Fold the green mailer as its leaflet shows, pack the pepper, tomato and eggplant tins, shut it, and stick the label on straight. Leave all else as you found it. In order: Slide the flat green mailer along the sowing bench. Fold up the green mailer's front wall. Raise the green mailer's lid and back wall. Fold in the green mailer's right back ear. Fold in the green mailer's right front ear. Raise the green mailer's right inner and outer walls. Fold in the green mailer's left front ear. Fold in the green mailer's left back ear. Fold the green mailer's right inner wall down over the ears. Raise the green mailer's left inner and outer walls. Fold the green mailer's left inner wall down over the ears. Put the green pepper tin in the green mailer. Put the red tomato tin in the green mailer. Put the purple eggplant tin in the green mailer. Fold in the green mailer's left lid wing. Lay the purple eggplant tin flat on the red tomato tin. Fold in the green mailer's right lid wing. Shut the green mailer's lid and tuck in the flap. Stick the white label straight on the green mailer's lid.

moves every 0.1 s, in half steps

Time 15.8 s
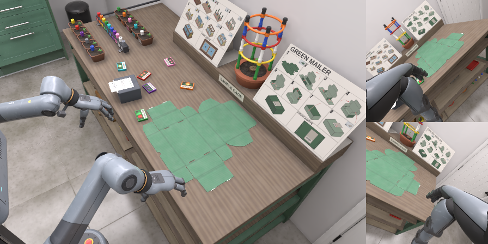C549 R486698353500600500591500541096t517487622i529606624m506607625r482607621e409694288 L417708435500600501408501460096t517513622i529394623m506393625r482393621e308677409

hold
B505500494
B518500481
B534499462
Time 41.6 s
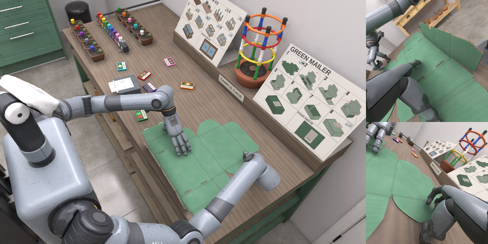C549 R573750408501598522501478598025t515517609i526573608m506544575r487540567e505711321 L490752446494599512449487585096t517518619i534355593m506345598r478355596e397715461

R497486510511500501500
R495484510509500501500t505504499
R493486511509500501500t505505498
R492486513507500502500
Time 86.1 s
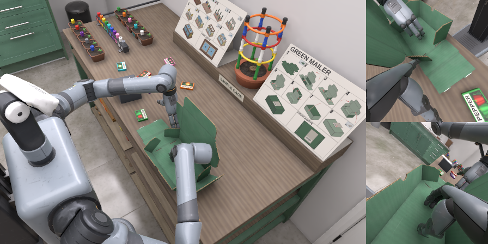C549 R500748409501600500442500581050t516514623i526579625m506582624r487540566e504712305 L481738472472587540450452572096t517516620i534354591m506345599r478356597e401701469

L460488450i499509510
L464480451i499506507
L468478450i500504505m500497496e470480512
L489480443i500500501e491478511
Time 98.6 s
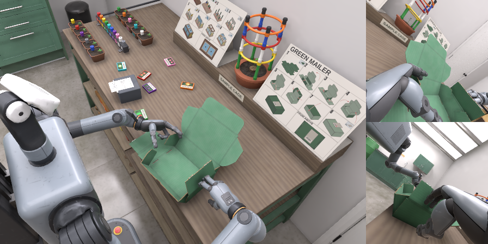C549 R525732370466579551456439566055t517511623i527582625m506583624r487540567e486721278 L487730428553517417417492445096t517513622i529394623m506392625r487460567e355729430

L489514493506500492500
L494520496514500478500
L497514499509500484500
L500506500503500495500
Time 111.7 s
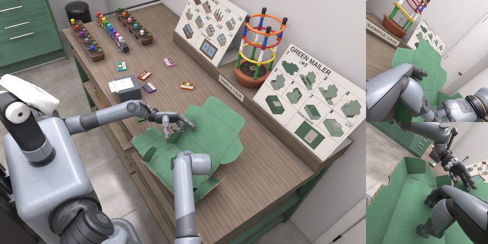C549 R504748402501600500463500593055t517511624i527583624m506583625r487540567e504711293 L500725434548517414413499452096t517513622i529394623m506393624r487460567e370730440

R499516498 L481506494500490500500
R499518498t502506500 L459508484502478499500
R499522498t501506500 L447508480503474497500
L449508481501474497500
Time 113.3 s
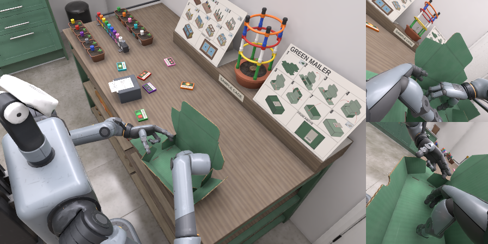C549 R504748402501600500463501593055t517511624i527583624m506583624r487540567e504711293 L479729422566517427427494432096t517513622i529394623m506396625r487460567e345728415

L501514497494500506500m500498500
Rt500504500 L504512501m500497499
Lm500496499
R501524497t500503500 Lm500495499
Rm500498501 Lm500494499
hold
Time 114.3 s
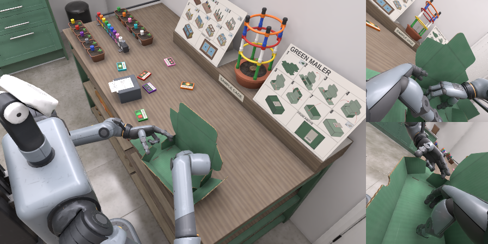C549 R503748402501600500463500593055t517511624i527583624m506583625r487540567e504711293 L479730422566516427427493432096t517513622i529394623m506393624r487460567e344728414

L505512503m500495499
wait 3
Rt501502500
hold
Lm500497500
hold
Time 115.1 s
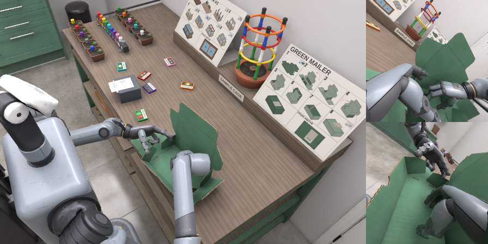C549 R503748402501600500463501593056t517511623i527583624m506583624r487540567e504711293 L479729421566516427427493432096t517513622i529394623m506392625r487460567e344728414

hold
Lm500498499
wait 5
Rt501502501
hold
Rm500500501
hold
hold
hold
L503518501502502499500
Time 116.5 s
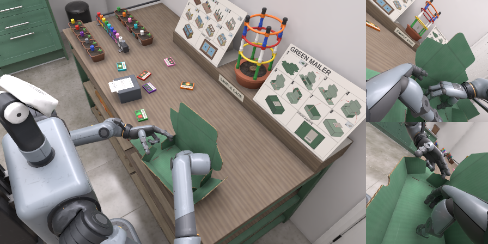C549 R503748402501600500463501593055t517511624i527583624m506583625r487540567e504711293 L479729421566516427427493432096t517513622i529394623m506393625r487460567e344728414

Rt501501500m500501500 L501522502507504496500
R501524497 L501524502506502494500
L501524504504500494500m500498500
L503520503502500499500
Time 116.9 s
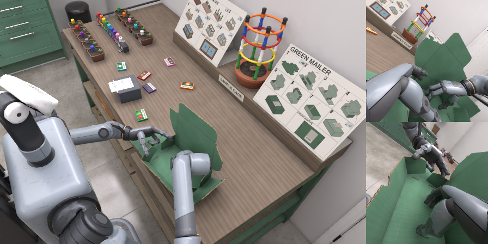C549 R503748402501600500463501593055t517511624i527583624m506583624r487540567e504711294 L478731421567516428426503432096t518513622i529394623m506393625r487460567e342726418

hold
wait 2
Lt497499500
Lt496499500m500499499
hold
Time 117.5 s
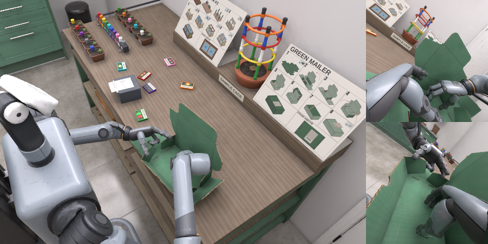C549 R503748402501600500463501593055t517511624i527583624m506583624r487540567e504711294 L478731421567517428426504432096t519513622i529394623m506393625r487460567e342725418

L505516503497502503500t497489502i500504501m500504500
L508516504t498483502i499509501m500510500
L510518505t498484501i499512501m500513500
L512516504t497489500i499512500m500512500
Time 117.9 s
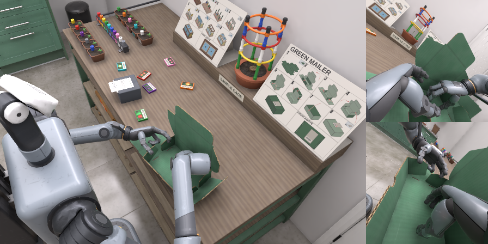C549 R503748402501600499463501593056t517511624i527583624m506583624r487540567e504711294 L479732422567517428426504433073t520496624i528405625m506406624r487460567e342726419

Rt501500501m500501501 L510514505499502503500t497490499i499512500m500512500
Rt501500500 L510516505t498492500i499512500m500512500
L510516503499500503500t498491499i500501500m500502500
L509516501499500503500t499481498i500504500m500505499r500499498
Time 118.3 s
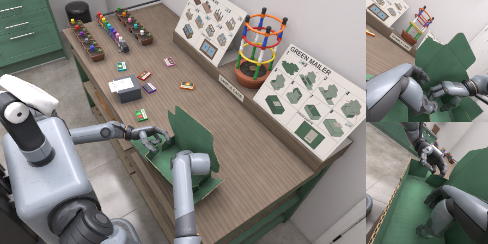C549 R503748402501600500463501593056t517510623i527583624m506582624r487540567e504711294 L480732422567517428426506433053t518485623i527415625m506414624r487460566e343726420

Rm500502501 L507516502498502501500t500472494i499510499m500511498r500500497
Rm500502501 L508516504498502501500t501475494i499513499m500513498r500500497
R499516496499496503500 L508514506t500491498i499510499m500511499r500500497
R495500491501490502500 L508514504499500503500t499507503i500504500r500500497
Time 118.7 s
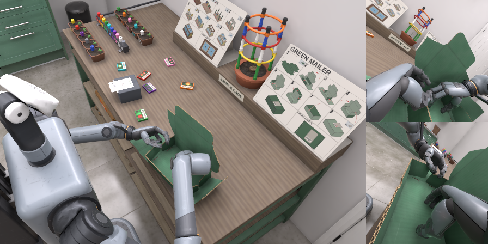C549 R503748402501600500461501592055t517511623i527583624m506583625r487540567e504711293 L481732423567517428426508433017t519461619i526429624m506425623r487460562e344726422

R490478489501484502500m500502501 L507516502501500502500t498526505i500495501m500498502r500500504
R489454491501482502500t500500501 L504516501500502500500t498529504i501491501m500492503
R495460497t499500500m500499499 L503516501t496528501m500491502
R498484501 L501518502499500503500t493524500m500492501
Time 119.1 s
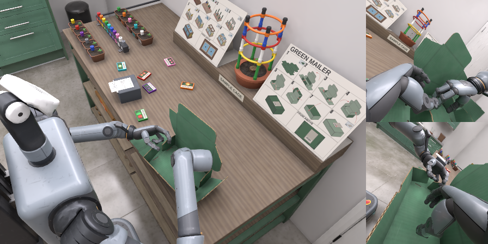C549 R501741400500600500453500588056t517511624i527583624m506584625r487540567e506708293 L482732423567516428426509433047t524484624i527421625m506421625r487460567e345726424

Lt491519499
R503504501 L502502499500500500500t491514499m500495501
Lt490509498m500497500
Lt492502499
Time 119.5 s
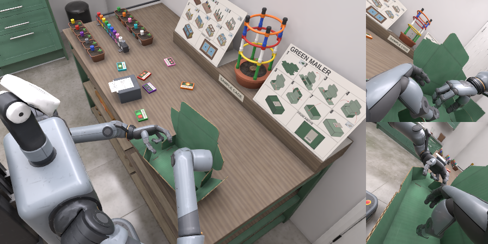C549 R501741400500600500453500588056t517511624i527583624m506583624r487540567e506708293 L482732423567517428426509433065t515500623i527420625m506416625r487460567e344726423

Lt495497500
Lt498494500m500501500
Lt500492500
Lt502492500m500502499
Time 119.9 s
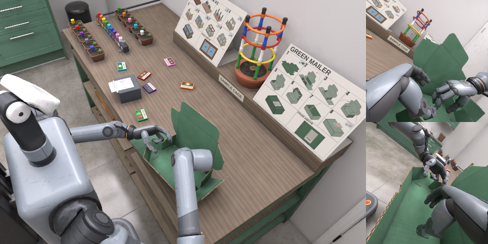C549 R501741400500600500453500588056t517511624i527583624m506583624r487540567e506708293 L482732423568517428426510433058t512493623i527420625m506417625r487460567e344726423

Lt504493501m500503500
Lt504495501m500503500
R500496500500498500500 L500510500
R499490498 L500520500499502503500m500502499
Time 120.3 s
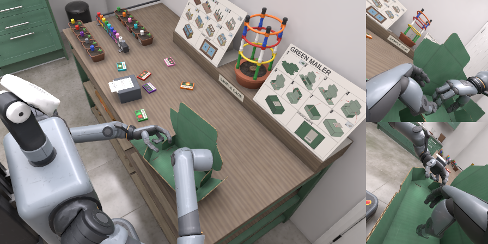C549 R501741400500600500452500588056t517511624i527583624m506583624r487540567e506708293 L482732423568516428426510433050t517487624i527420625m506420625r487460567e344726423

R499464498500494500500 L500522500501502502500t501499500
R498428501500490500500 L503520501503502501500
R501404504500490500500 L508518504502502499500
R503398503500490500500 L508518506503502497500m500497501
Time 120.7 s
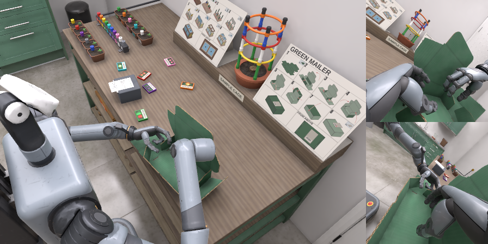C549 R501724400501600500447500585056t517511624i527583624m506583624r487540567e509703295 L482733423567518428426514434048t518486624i527420625m506422624r487460567e345725426

R508402497501488502500 L506518504503500497500
R515406489503488503500 L505516503t498501500m500498501
R535430465507490508500 L505514503498500501500
R558466440513492513500
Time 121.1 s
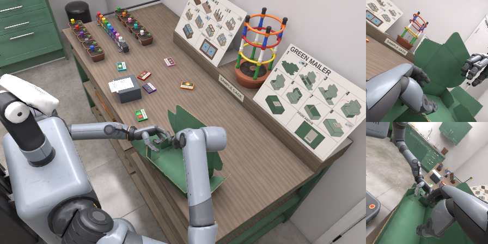C549 R505707395497600505440495580056t517511624i527583624m506583624r487540567e513696296 L483734424568518429426517435049t518486624i527420625m506421625r487460567e345724429

R575494424516492516500 Lt497500499m500498500
R580504418518494515500
R578506419518494515500 Lm500498500
R577508421518494515500 Lt498501500
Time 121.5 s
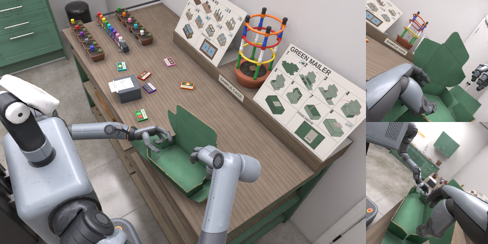C549 R521706377486597518437477574056t517511624i527583624m506583624r487540567e507698282 L483734424568518429426517435050t516486623i527420625m506420625r487460567e345724429

R577508421516494516500
R579512420516496516500
R574528424519496519500 Lt499500500
R565552431522496520500
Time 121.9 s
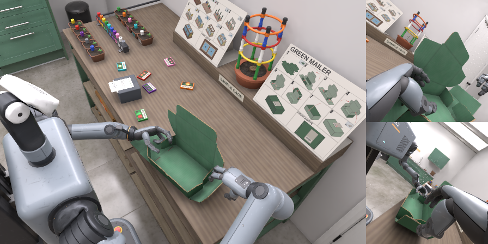C549 R536709361472591532439458567056t517511624i527583624m506583624r487540567e504700278 L483734424568518429426517435050t516487623i527420625m506420625r487460567e345724429

R555578445522498522500
R543598458523500524500
R516598486519500519500
R487588517510500509500e484534514
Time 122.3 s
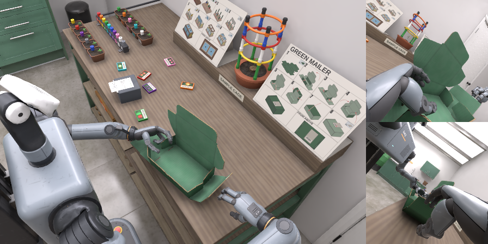C549 R542728355459579546446439558056t517511624i527583624m506583624r487540567e500708281 L483734424568518429426517435050t516487623i527420625m506420625r487460567e345724429

R479560526501500504500e487522506
R489528517e495508504 Lt500500501
hold
hold
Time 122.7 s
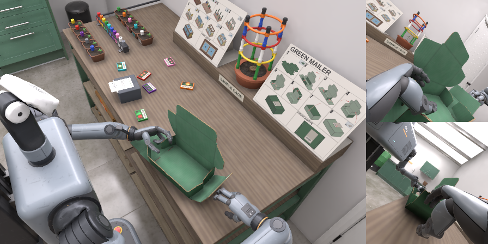C549 R539733358459579546447438558056t517511624i527583624m506583624r487540567e499711282 L483734424568518429426518435050t517487624i527420625m506420625r487460567e345724429

hold
hold
Lt500500499m500500501
R503502503
hold
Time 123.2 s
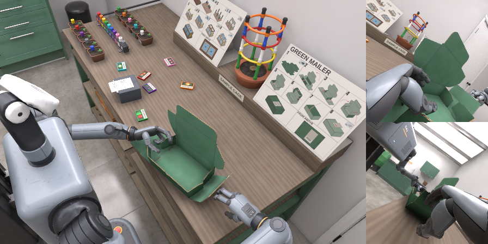C549 R539733358459579546447439558056t517511624i527583624m506583624r487540567e499711282 L483734424568518429427518435050t517486624i527420625m506420625r487460567e345724429

hold
R499502504 Lt499500500
R494500519500498500500 L504514499500500500500m500500499
R488500534500496500500 L505516496501500497500e505498513
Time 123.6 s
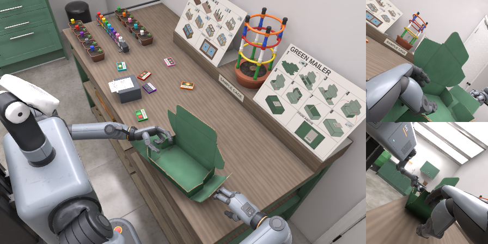C549 R539733359459579545447439558056t517511624i527583624m506583624r487540567e499711283 L483734423568518429427519435050t517486624i527420625m506420625r487460567e345724429

R485498543500494500500 L507516496503502497500
R483498544500494500500 L507516496503502497500
R483498542500494500500 L508516493503500497500t498501500
R483500542 L508518491503500497500
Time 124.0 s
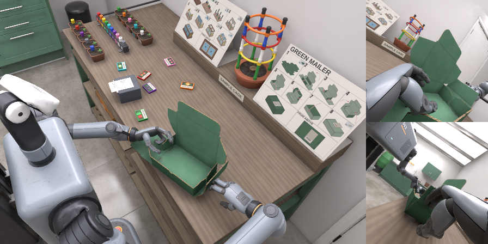C549 R535732368457579544444438556055t517511624i527583624m506581624r487540567e500713287 L484735423568519429427524436050t518486624i527420625m506419624r487460567e346724430

R481502542500496500500m500502501 Lt497501500
R482500540500494500500 L505512496497500499500
R490500527 Lt499500500e504506492
Rm500502500 Lt501500500
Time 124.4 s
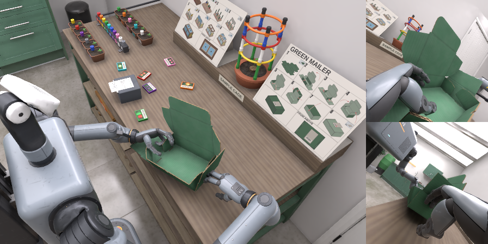C549 R532732375455579543443438554055t517511624i527583624m506582625r487540567e501714291 L484736422569519430428526436051t515487624i527420625m506419624r487460567e347726428

R499500503 Lm500502501
Rm500503500
hold
R503502501 L502506499494500502500
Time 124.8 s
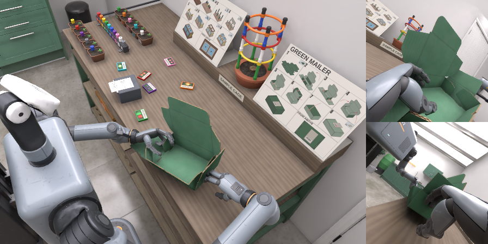C549 R532732375455579543443438554055t517511624i527583624m506583625r487540567e501714291 L484736422569519430428526436051t516487624i527420625m506419625r487460567e347726428

R514502497500498500500 L503504501485498507500m500503499e499494509
R527502493500496500500 L503502501477494512500e497500497
R535504492500496500500 L504500501471492514500
R537504492500496500500 L504500501469492515500
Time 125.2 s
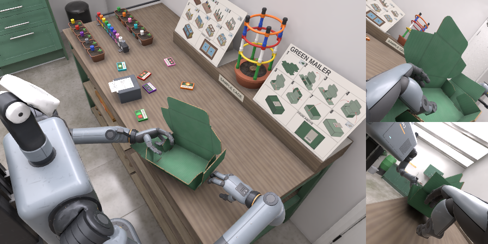C549 R536732374454578542442438552056t517511624i527583624m506584625r487540567e503712294 L485734422571514431429515431050t516487624i527420625m506420624r487460567e346727424

R537502490497496499500m500499500 L503502501467492515500
R537502490497496499500 L503504501467492515500
R535502490500494500500 L503506503468492517500
R533504493 L503508501468492517500
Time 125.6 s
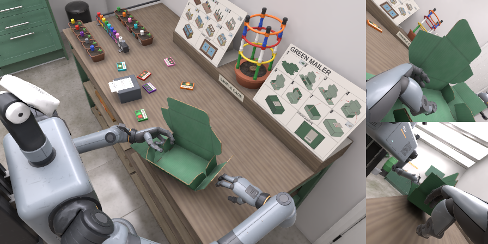C549 R544732371453579540440438550056t517511624i527583624m506584625r487540567e508707301 L486731423574507433433495426049t516487624i527420625m506422624r487460567e350733406

R522504497 L503510501466490518500m500499500
R508502499 L502510499465492516500m500498500e521506444
L501516497475496513500m500497501e509502471
Lm500496501e502500489
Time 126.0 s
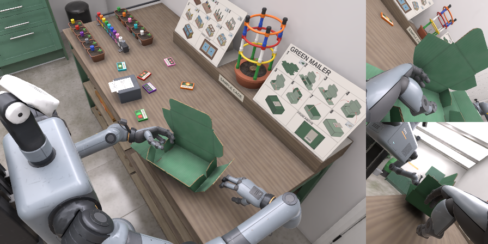C549 R547733370453579540439438550056t517511624i527583624m506583625r487540567e509705303 L486728423577502437438479424049t516487624i527420625m506422624r487460567e354735396

Lm500496500r500500499
L500522500
Lm500496500
L500524500492510501500m500495500r500501500
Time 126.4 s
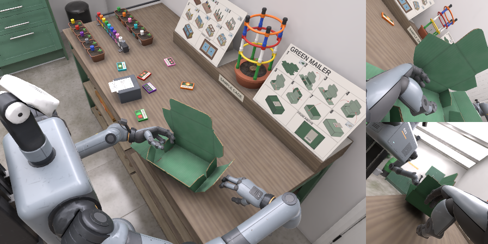C549 R547733370453579540439438550056t517511624i527583624m506583625r487540567e509705303 L486728423577502436438479424049t516487624i527420625m506422625r487459566e354735396

L499524498492518494500
L498524501492522494500
L499522503492522494500m500496500
L499520504493514498500m500496500r500499500
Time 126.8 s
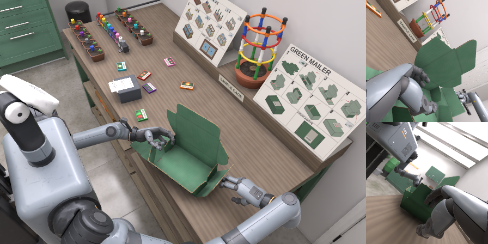C549 R546733370453579540439438550056t517511623i527583624m506583625r487540567e509705303 L486729422566497425426485435050t516487624i527420625m506420624r487460567e350732413

R503502501500498500500
hold
hold
L489520493501500502500t500503500i500497500m500493500
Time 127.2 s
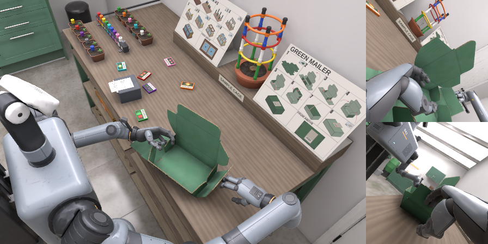C549 R547733370453579540439438549056t517511624i527583624m506583625r487540567e509705303 L485729422566497425425485435050t516487624i527420625m506419624r487459567e350732415

L482522483508498497500t500508500i501492500m500486500
L483524487509502495500t500513500i501487500m500481499e477482518
L489524498506506494500t500516500i501485500m500478498
L493520504501506497500t500513500i501487500m500481497
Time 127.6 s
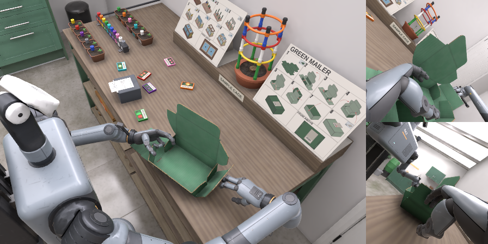C549 R547733370453579540439438549056t517511624i527583624m506583625r487540567e509705303 L482731419564500424424497436085t516503624i528404625m506399624r487459567e346729418

Lm500485497
L500516506495500504500
Lm500495499
Lm500497499
Lt501498500i500502500m500501500
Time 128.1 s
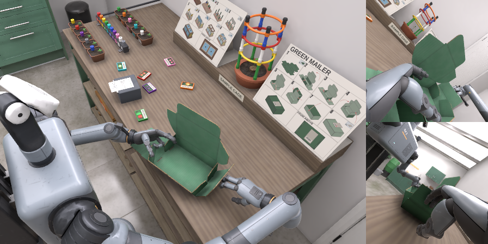C549 R547733370453579540439438549056t517511623i527583624m506583625r487540567e509705303 L482731419564500423423498436095t516507624i529399625m506392623r487459566e346729419

L505518509500500500500t501492500i499508500m500510501
L508522512505498496500t500489500i499511500m500514501
L508520510501498497500t500490499i499510499m500513500e508504499
L506518506498498501500t499490499i499510499m500512500
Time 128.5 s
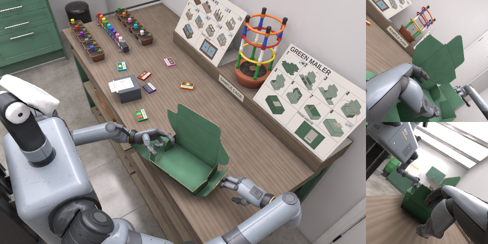C549 R547733370453579540439438549056t517511624i527583624m506583625r487540567e509705303 L483732420565501424424504435070t519496624i527411625m506407624r487459566e348730418

L506516504t498494500i499511500m500512500
L508516504496500501500t498493500i499506500m500511500
L507516502496500501500i500504500m500505500
L506516500496500501500i500502500m500505500
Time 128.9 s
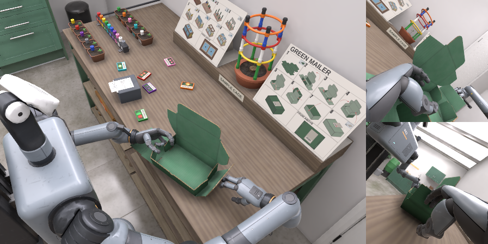C549 R547733371453579540439438549056t517511624i527583624m506583625r487540567e509705303 L484732421566501425425506434051t519487624i527420625m506418624r487459566e349730418

L506518500498498501500t498496500i500503500m500503500
L507518502t499484498i499509499m500509498r500500498
L507518502498500501500t499475495i499513498m500513497r500500497
L507518502500500500500t499483496i499507499m500509498
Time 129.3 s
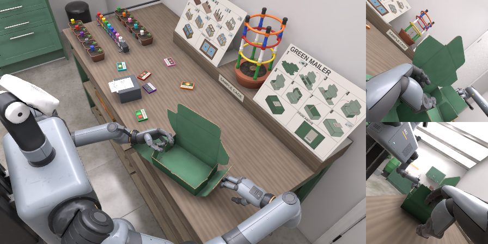C549 R546733371453579540439438549056t517511624i527583624m506583625r487540567e509705303 L485732421567501426426509433028t519472622i526429624m506426623r487459565e350731417

L507518502500500500500t498498499i500499500m500503500r500500497
L504518501498498501500t498509502i501495501m500498501r500500497
L504518501498498501500t498512503i501494501m500496502
L506518500498500501500t498511502m500496501r500500497
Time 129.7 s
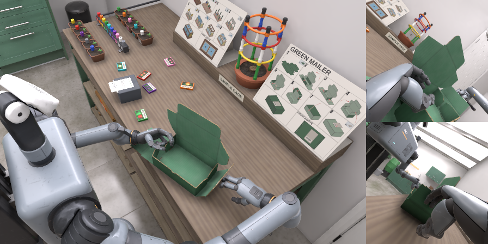C549 R546733370453579540439438549056t517511623i527583624m506583625r487540567e509705303 L486733422569502427428513432027t520471622i526427624m506427623r487459562e350732415

Lt497509502i500497501m500496501
Lt497508501i500497501
Li500498500r500500501
Lt496505500m500496500r500500502
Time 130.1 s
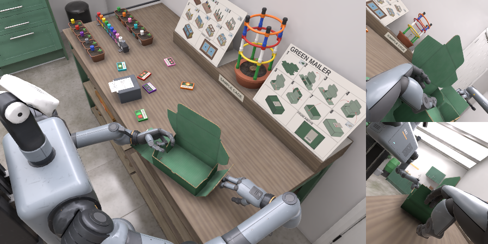C549 R546733370453579540439438549056t517511624i527583624m506583625r487540567e509705303 L486733421568502427427513433037t521478623i526423625m506426624r487459560e351732416

Lt496505500r500500503
Li500499500r500500503
Lt496505500
R505496503498502501500 Lr500501502
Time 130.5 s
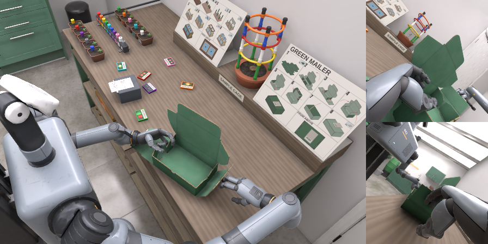C549 R546733370453579540439438549056t517511623i527583624m506583625r487540567e509705303 L486733421568502427427513433039t520479624i526423625m506425624r487459563e351732416

R515470499494514496500
R524444496491526492500
R520436497489530491500e492490439 Lr500500501
R509444501489530491500
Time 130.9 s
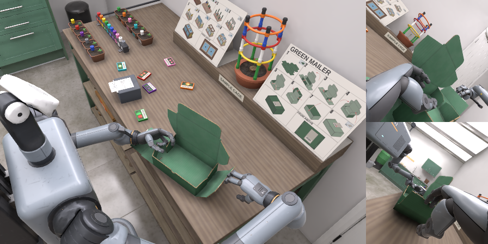C549 R550723370463583541445445562056t517511624i527583624m506583625r487540567e509704295 L486733421568503427427513433040t520480624i526422625m506424624r487460565e351732416

R500452506489530491500
R493458511487530492500
R490462514487530494500
R488466515487530494500
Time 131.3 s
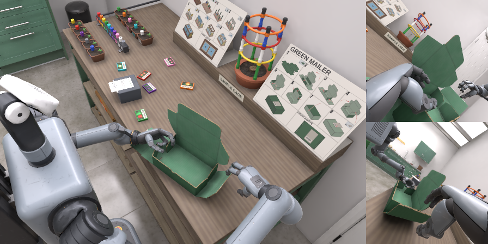C549 R549713371478589539457455578056t517511624i527583624m506583625r487540567e505702283 L486733421568503427427513433040t520480624i526422625m506424624r487460565e351732416

R485474518485530494500
R482480523485532494500
R480490528488532496500
R479498530489530498500
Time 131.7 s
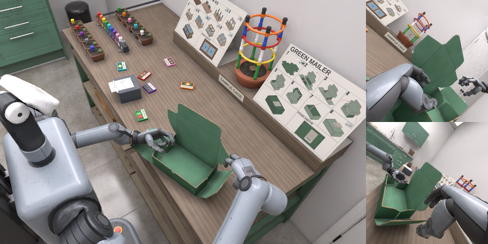C549 R545709376491594533476465591056t517511624i527583624m506583625r487540567e503700276 L486733421568502427427513433040t520480624i526422625m506424624r487460565e351732416

R476508534487530498500
R478510535489530498500e499482484
R493510534491526499500
R515508533493520498500
